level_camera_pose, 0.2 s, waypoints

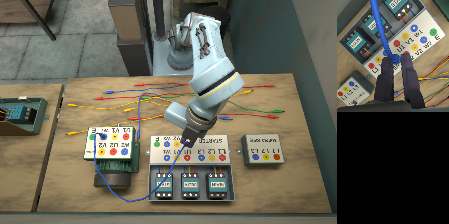R 34 507 135, -22 91 -34, -86 -1 51, 10. Base. Camera 779, -4 92 40, 100 4 0
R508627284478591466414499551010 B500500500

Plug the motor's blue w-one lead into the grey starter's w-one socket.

R500634282480584450407499536000
